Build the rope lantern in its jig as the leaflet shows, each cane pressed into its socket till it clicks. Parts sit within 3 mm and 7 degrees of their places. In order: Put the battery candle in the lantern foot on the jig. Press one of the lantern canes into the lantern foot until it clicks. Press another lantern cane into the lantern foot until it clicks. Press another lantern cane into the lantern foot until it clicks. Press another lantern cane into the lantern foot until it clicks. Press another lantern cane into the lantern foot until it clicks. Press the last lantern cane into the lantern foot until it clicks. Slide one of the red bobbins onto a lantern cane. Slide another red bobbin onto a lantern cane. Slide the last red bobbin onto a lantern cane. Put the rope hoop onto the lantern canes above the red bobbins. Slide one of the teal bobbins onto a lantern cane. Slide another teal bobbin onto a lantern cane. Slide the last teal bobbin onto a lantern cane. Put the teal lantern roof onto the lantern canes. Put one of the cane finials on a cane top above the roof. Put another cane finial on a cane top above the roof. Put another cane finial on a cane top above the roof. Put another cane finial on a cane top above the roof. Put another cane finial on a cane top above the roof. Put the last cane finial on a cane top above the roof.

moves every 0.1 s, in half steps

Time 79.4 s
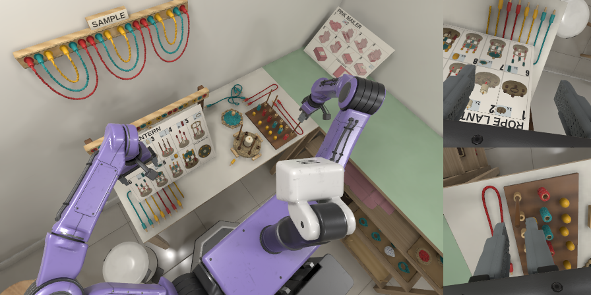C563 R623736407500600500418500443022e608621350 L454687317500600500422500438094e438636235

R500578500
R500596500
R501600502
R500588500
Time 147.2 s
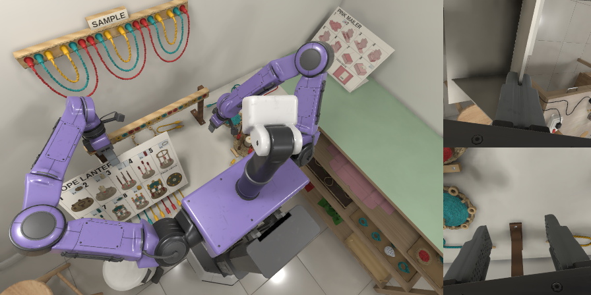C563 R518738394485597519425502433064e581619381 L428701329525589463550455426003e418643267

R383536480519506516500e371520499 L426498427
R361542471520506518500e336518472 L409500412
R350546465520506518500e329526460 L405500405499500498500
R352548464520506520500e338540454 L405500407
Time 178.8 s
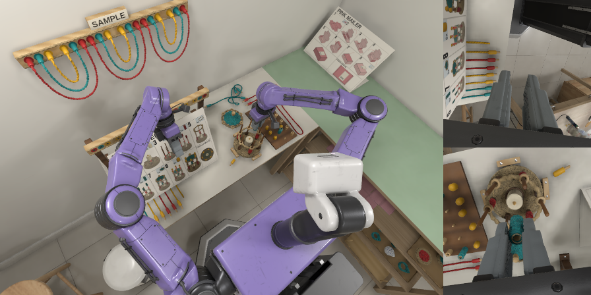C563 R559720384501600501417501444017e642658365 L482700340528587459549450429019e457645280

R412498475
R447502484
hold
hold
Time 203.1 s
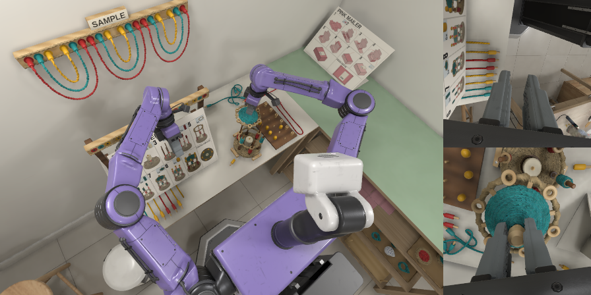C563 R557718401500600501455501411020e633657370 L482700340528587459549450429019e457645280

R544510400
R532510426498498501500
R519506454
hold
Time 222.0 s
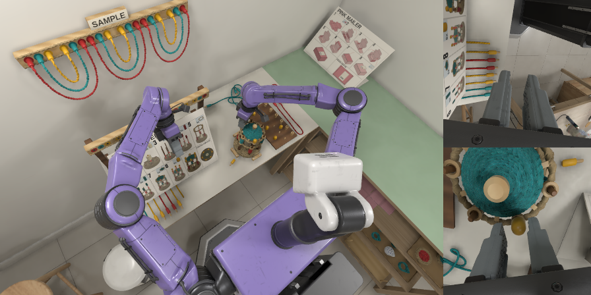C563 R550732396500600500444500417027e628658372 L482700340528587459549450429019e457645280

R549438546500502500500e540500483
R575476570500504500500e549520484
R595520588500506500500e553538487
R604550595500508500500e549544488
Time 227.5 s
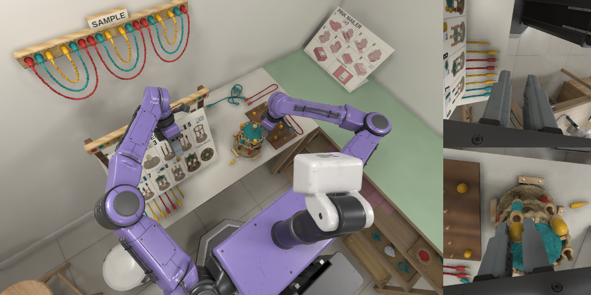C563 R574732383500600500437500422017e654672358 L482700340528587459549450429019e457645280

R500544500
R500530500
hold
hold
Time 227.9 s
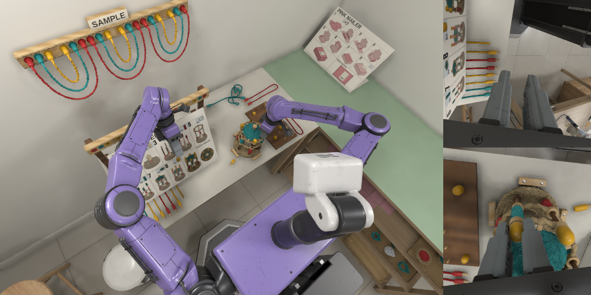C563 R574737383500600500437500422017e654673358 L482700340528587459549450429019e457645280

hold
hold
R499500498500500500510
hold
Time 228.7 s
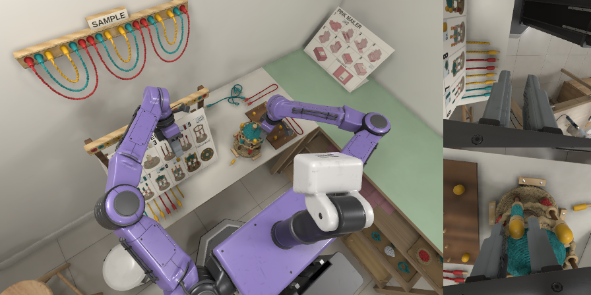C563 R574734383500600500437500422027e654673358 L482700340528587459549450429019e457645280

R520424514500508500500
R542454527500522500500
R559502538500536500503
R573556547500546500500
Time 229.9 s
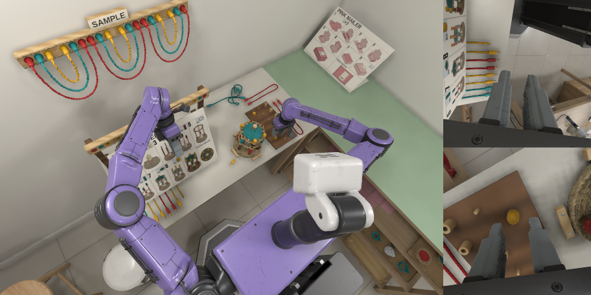C563 R598760399500600499405500470030e662683349 L482700340528587459549450429019e457645280

hold
hold
hold
hold
R500518500
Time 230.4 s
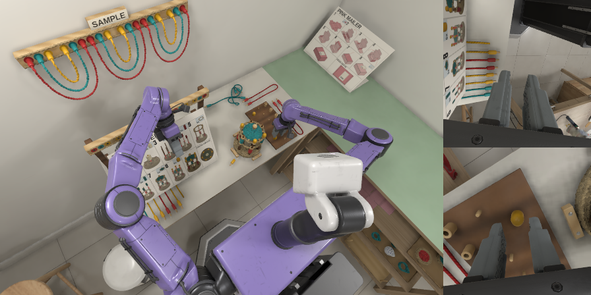C563 R599762400500600500404500472030e662683349 L482700340528587459549450429019e457645280

R500536500
R500552500
R500556500
R500544500
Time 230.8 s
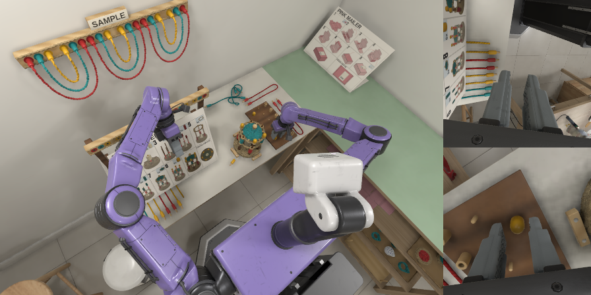C563 R599768400501600500404501472030e660682352 L482700340528587459549450429019e457645280

R500526500501500502500
hold
R500502500501500502484
hold
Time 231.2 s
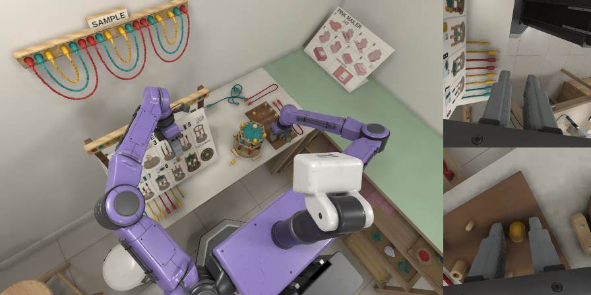C563 R599771400500600500404500472025e659681353 L482700340528587459549450429019e457645280

hold
hold
R500498500
R500484500500500500496
R497464499
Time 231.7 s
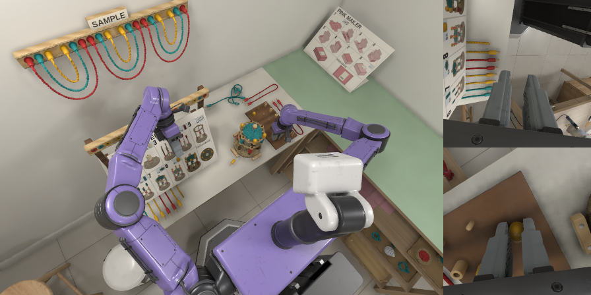C563 R599771400500600500404500472017e660681352 L482700340528587459549450429019e457645280

R494428500
R487396500
R471370502
R454358502
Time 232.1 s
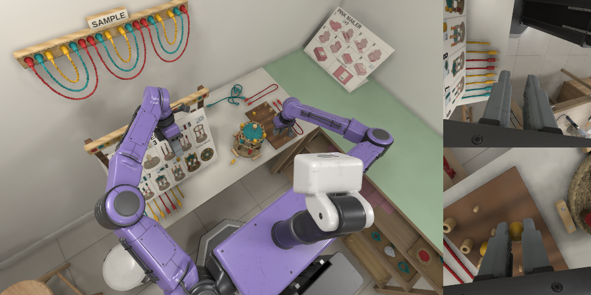C563 R597756400499600500404499472017e662683349 L482700340528587459549450429019e457645280

R431358504
R411364508
R393374510
R380388511
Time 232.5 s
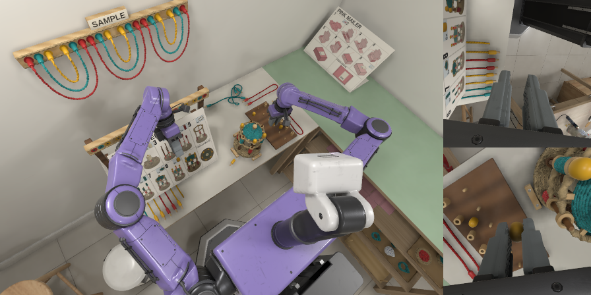C563 R585736401500600500404500472017e657676356 L482700340528587459549450429019e457645280

R369412511
R367436509
R383462508
R408480507
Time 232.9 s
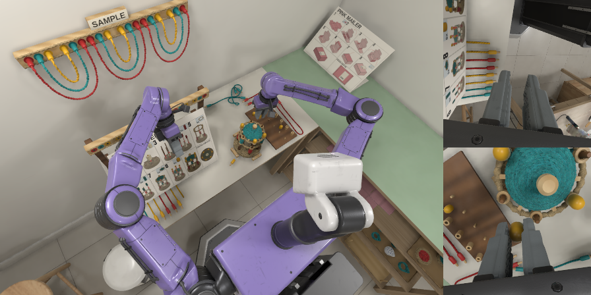C563 R566726403501600500404500472017e643663366 L482700340528587459549450429019e457645280

R444494504
R471498502
R489500500
hold
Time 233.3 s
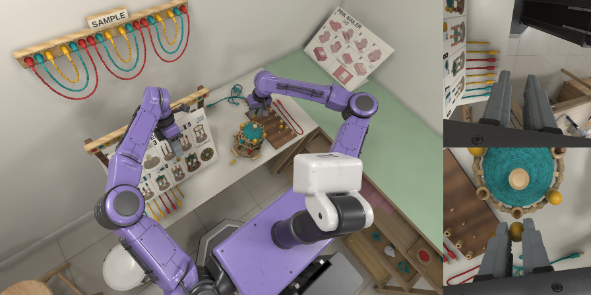C563 R561726403500600500404500472017e637659369 L482700340528587459549450429019e457645280

hold
hold
R500514500
R502528499
R502544499e498518505
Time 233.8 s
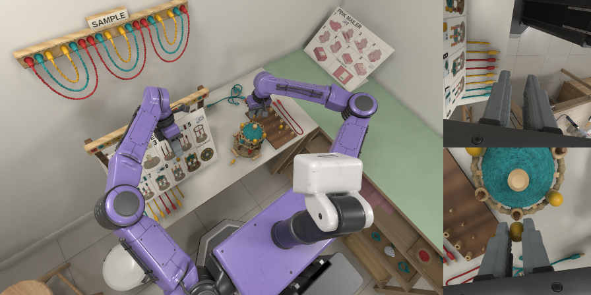C563 R561728403500600500404500472017e636660369 L482700340528587459549450429019e457645280

R502552499e498518505
R500550500e496518506
R499544498e496514506
R499530498e497508503
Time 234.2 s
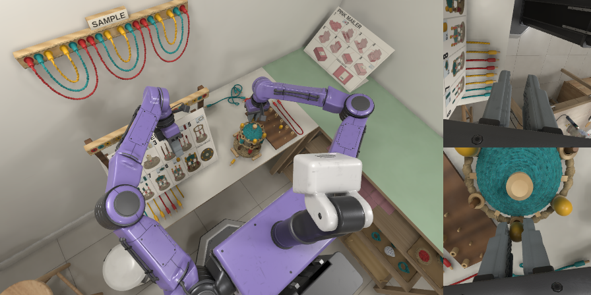C563 R561735403500600500404500472017e636662370 L482700340528587459549450429019e457645280

Re499506503
hold
R500502500
hold
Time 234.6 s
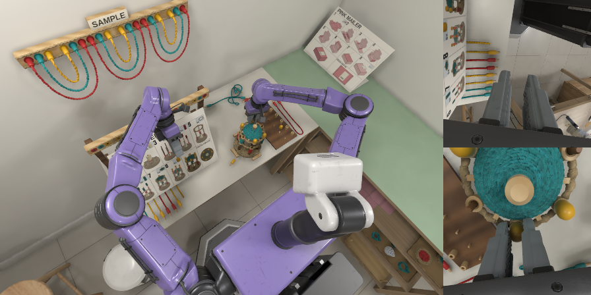C563 R561737403500600500404500472017e636663370 L482700340528587459549450429019e457645280

hold
R500500500500500500510
hold
hold
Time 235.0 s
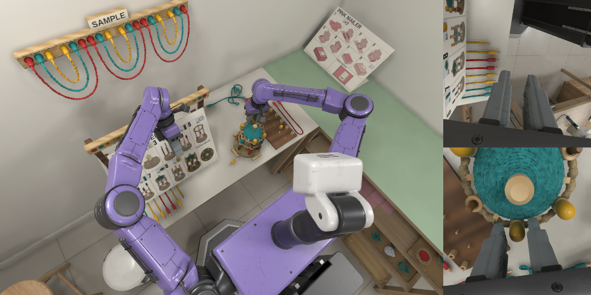C563 R561737403500600500404500472027e636663370 L482700340528587459549450429019e457645280

hold
R500496500
R500484500
R501470502
R499452509500494500500
R499446520500486500500
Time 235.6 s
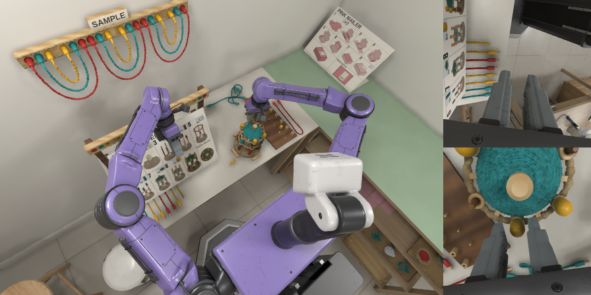C563 R561734403500600500404500472027e636662370 L482700340528587459549450429019e457645280

R496460529500472500500
R496484536500460500500
R496508540500452500500
R496524546500446500500
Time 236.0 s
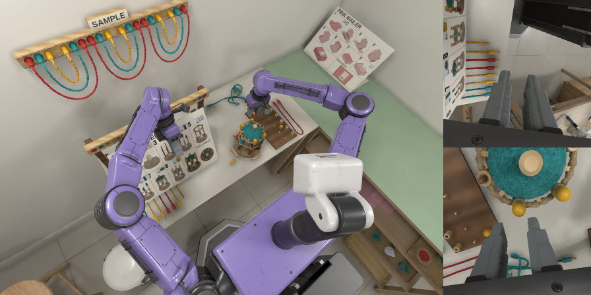C563 R560729408500600500410500456027e634661370 L482700340528587459549450429019e457645280

R495534549500446500500e474520516
R496536551502444499500
R496538551502444499500
R497538550502444499500
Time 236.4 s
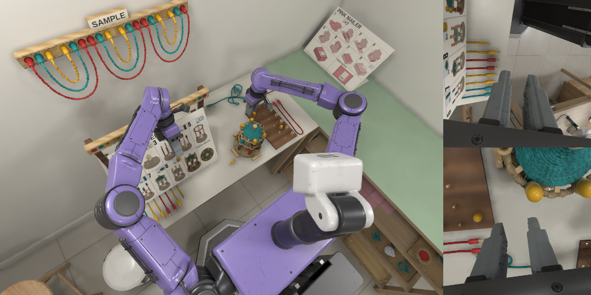C563 R560734415500600500426500433027e630663373 L482700340528587459549450429019e457645280

R500538547500444500500
R504538545500444500503
R507540542500444500500
R513542540500444500500
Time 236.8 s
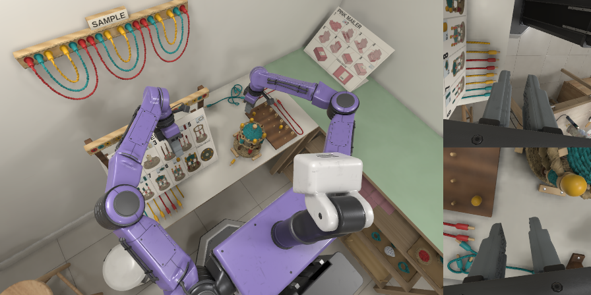C563 R560740422500600499448500415030e626666375 L482700340528587459549450429019e457645280

R517544539503444501500
R518544536503444501500e495528504
R523544534503444501500e498534505
R526546531500444500500
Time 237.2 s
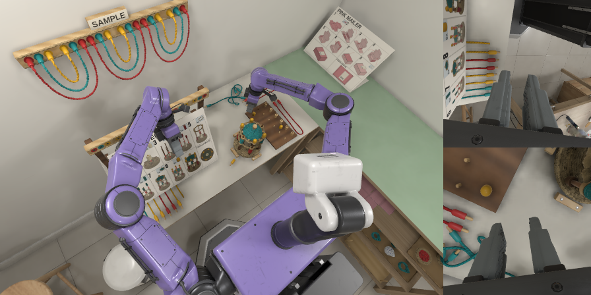C563 R562747428500600500474500403030e625670376 L482700340528587459549450429019e457645280

R530546529500444500500
R533548526500444500500
R535548525500444500500
R535546525500446500500
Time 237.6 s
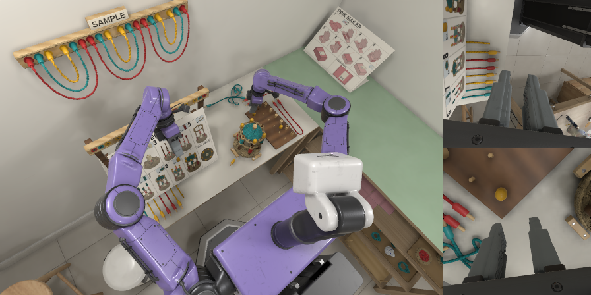C563 R567754432500600500502500400030e624674376 L482700340528587459549450429019e457645280

R534544523500446500500
R532542522500450500500
R526534518502458499500
R518526515502470499500
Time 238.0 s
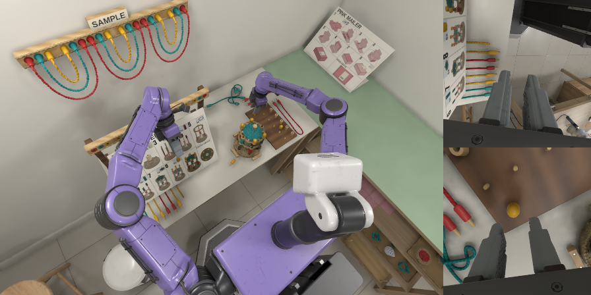C563 R572760435500600499528499404030e624677376 L482700340528587459549450429019e457645280

R512516508
R506508504500490500500
hold
hold
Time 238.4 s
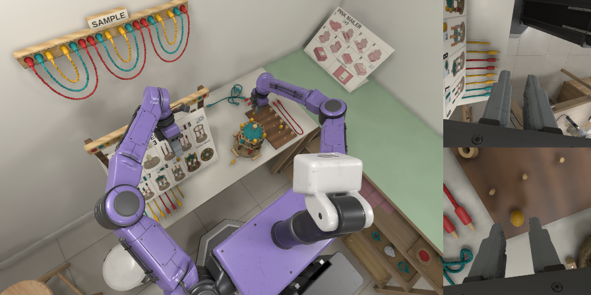C563 R573762436500600500536500407030e624678376 L482700340528587459549450429019e457645280

hold
hold
R500518500
R500536500
R499552498
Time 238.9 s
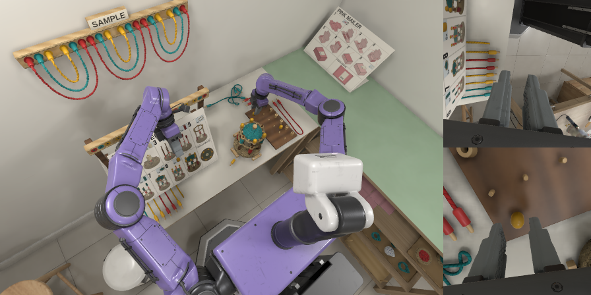C563 R573765436500600500536500407030e623679376 L482700340528587459549450429019e457645280

R500556500
R500544500
hold
hold
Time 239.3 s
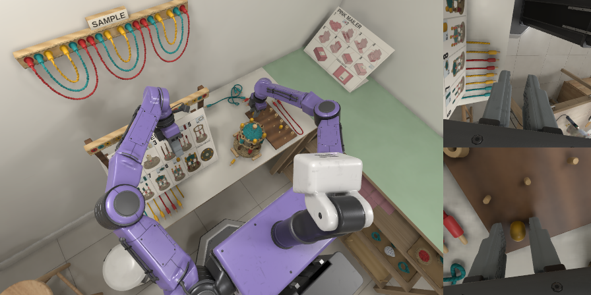C563 R573771436500600500536499407030e621681377 L482700340528587459549450429019e457645280

R502502499502500499484
hold
R500500500
hold
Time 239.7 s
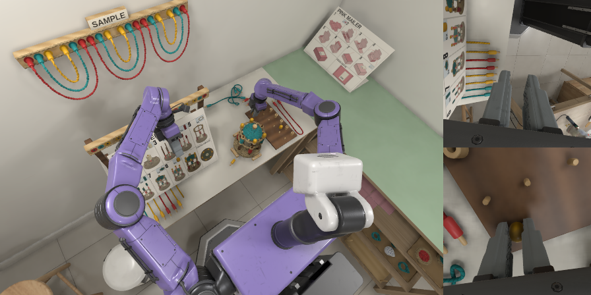C563 R573771436501600500536500407017e621681377 L482700340528587459549450429019e457645280

R499498498
R499486498500502500496e511502496
R499468498e514492497
R496436495e525480493
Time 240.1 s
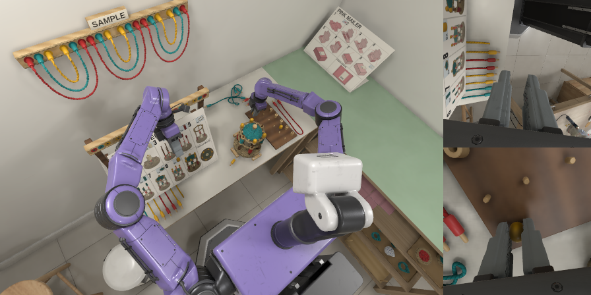C563 R573769436500600500536500407016e622681377 L482700340528587459549450429019e457645280

R491406486
R475384469
R459378447
R445384427498498501500
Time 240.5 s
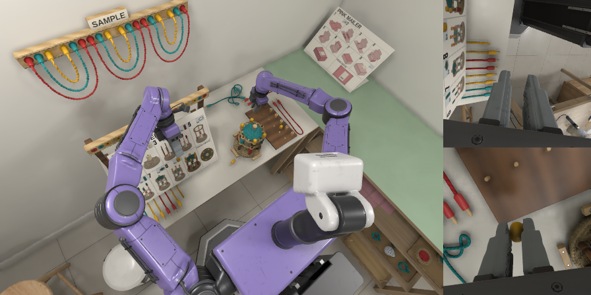C563 R570753432500600501535501407016e627675375 L482700340528587459549450429019e457645280

R433392412
R427398403e511464494
R426402400
R428406393
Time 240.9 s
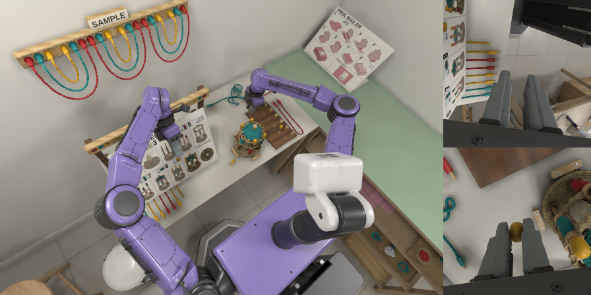C563 R559738418500600500536501407016e629669374 L482700340528587459549450429019e457645280

R432412387
R444428374
R459446364
R476466357e519484489
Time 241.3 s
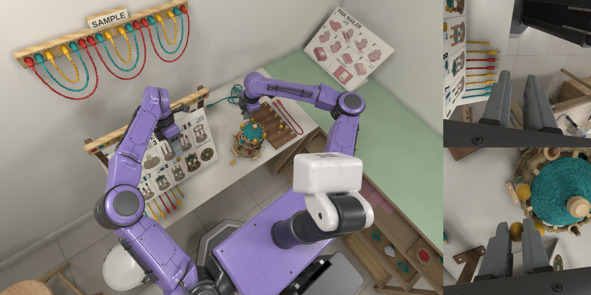C563 R551727401500600501536501407016e630664373 L482700340528587459549450429019e457645280

R490482360e526494488
R499494383
R501498412
R500502444
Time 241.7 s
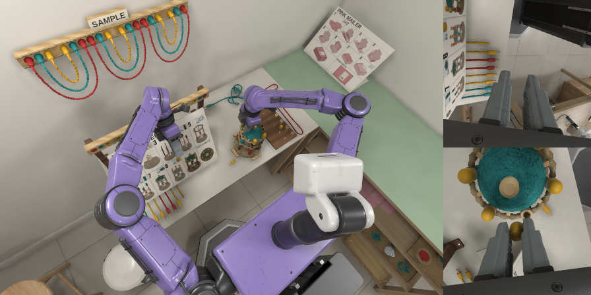C563 R550726384500600501536501407016e633663371 L482700340528587459549450429019e457645280

R500502470
hold
hold
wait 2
R500512500
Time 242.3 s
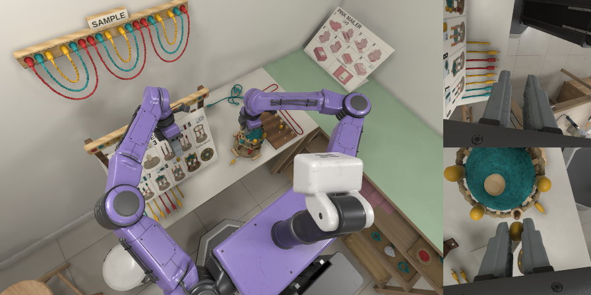C563 R550726381500600500536500407016e633663371 L482700340528587459549450429019e457645280

R500528500
R500544500
R500552500
R500550500
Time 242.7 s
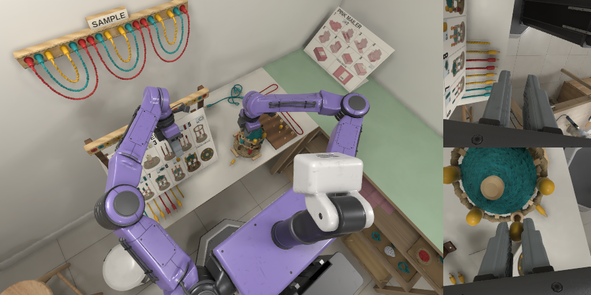C563 R550731381500600500536500407016e633664372 L482700340528587459549450429019e457645280

R500544500
R499530498
hold
hold
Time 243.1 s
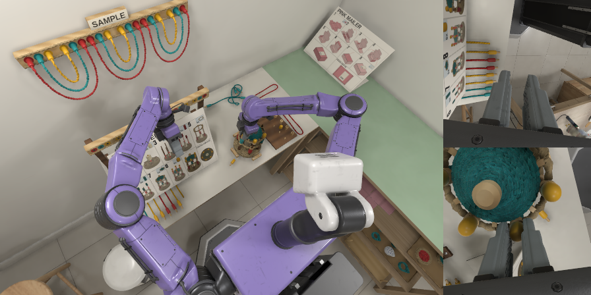C563 R550736381500600500536500407016e632666372 L482700340528587459549450429019e457645280

hold
hold
R500500500500500500511
hold
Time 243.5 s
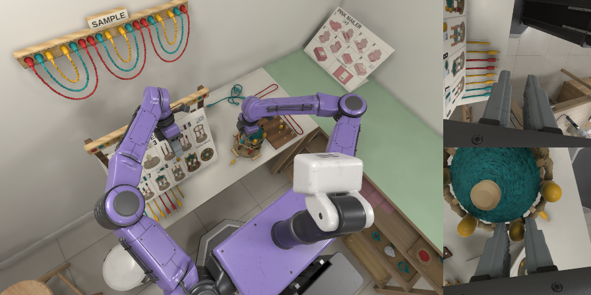C563 R550737381500600500536500407028e632666372 L482700340528587459549450429019e457645280

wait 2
R500498500
R500486500
R502470499500502500500
R508442504500504500500
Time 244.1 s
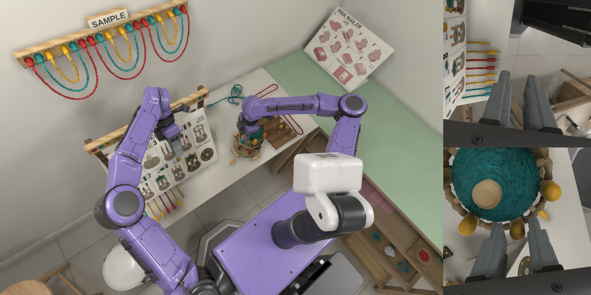C563 R550735381500600500536500407027e632665372 L482700340528587459549450429019e457645280

R516420509500510500500
R522422513500522500500e524484485
R528438517500536500500e524490485
R533456520500546500500e530500484
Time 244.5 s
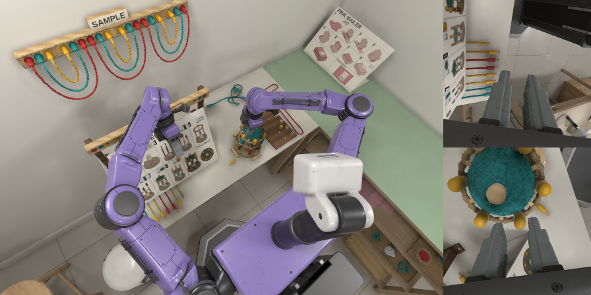C563 R553725383500600500528500404027e636663370 L482700340528587459549450429019e457645280

R539464524500552500500
R542468527500554500500
R546470525499556498500
R547472527499556498500
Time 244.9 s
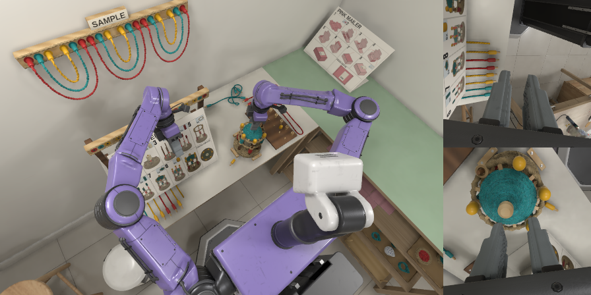C563 R559720386499600500502500400027e641663367 L482700340528587459549450429019e457645280

R547474527499554498500
R550480530500554500500
R550488530500554500500
R552498530500556500500
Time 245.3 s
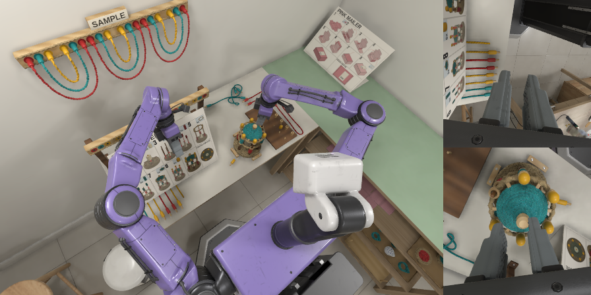C563 R566716391500600500474500403027e646664364 L482700340528587459549450429019e457645280

R549504529500556500500
R541512525500556500500
R536516521500556500500
R530522518499556498500
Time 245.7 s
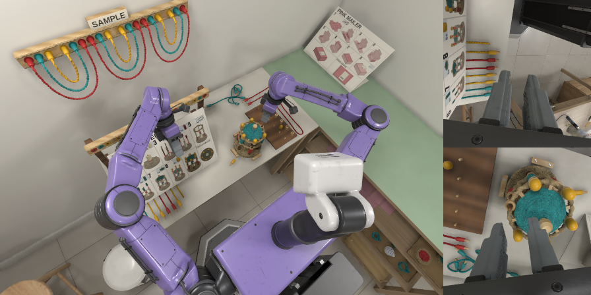C563 R573717395499600500447499415027e650667362 L482700340528587459549450429019e457645280

R530526518499556498500
R530532518500554500500
R533538520500554500500
R536542521502554499500
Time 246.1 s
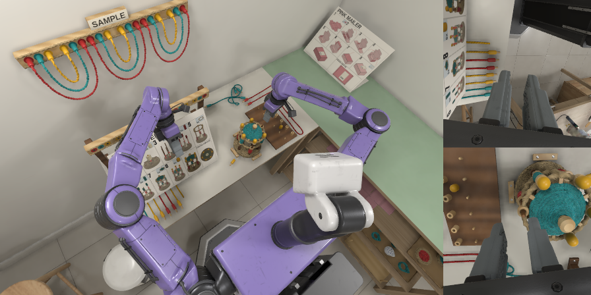C563 R577722397500600500426499433027e652670360 L482700340528587459549450429019e457645280

R536544521500554500500
R536546521500554500500
R536546521500554500500
R536546521500554500500
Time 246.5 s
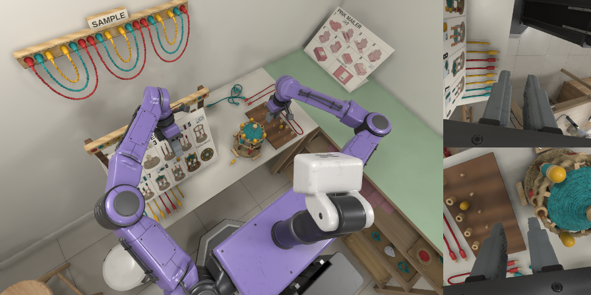C563 R582728401500600500410500456027e655673358 L482700340528587459549450429019e457645280

R536546521500556500500
R536546521502556499500
R536546521500556500500
R536546521500554500500
